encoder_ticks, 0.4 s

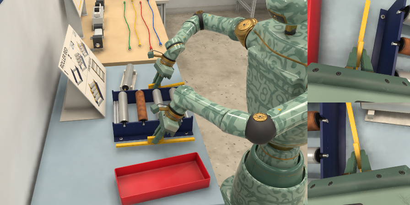R joints 64 79 -62 126 -145 81 29, 483 -360 39, 47 -1 -88, -4 -100 -1, 12. L joints 95 13 -93 84 -147 82 40, 614 -10 41, 50 -13 -86, -25 -97 0, 12. Torso joints 266. Camera 936 873 879, -28 -77 -58, -94 35 -2
2772,2944,1341,3479,393,2971,2383,12,3124,2191,986,3009,376,2985,2506,12,266

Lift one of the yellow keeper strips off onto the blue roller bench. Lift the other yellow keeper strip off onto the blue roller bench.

2758,2939,1333,3472,376,2956,2392,0,3107,2190,984,3008,364,2972,2518,0,266
